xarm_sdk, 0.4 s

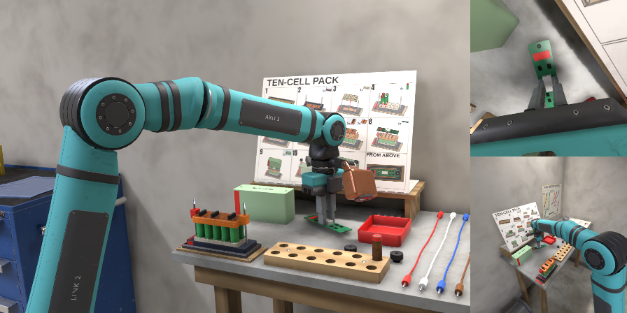R 758 181 23, 0 0 -100, 99 11 0, 15. Base. Camera 140 -806 412, 36 91 -19, 92 -38 -7
arm.set_servo_cartesian([758.2, 181.4, 23.5, -179.9, 0.1, 96.5])
arm.set_gripper_position(116)
base.move(0.0, 0.0, 0.0)

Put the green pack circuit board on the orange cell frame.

arm.set_servo_cartesian([723.9, 181.6, 108.6, -179.8, 0.1, 101.1])
arm.set_gripper_position(77)
base.move(0.2, -0.1, 0.0)
